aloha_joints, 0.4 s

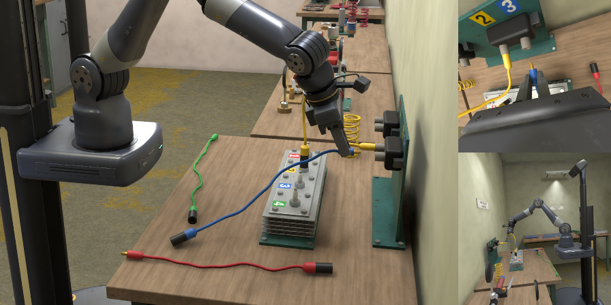R joints 20 47 65 22 53 -34, 656 -147 198, 37 19 -91, 8 -98 -17, 14. Torso joints 492. Base. Camera 673 -1360 659, -20 91 -37, 98 21 0
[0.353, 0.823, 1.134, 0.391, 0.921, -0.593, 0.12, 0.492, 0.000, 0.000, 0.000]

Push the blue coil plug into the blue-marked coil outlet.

[0.338, 0.863, 1.089, 0.404, 0.916, -0.503, 0.00, 0.492, 0.000, 0.000, 0.000]
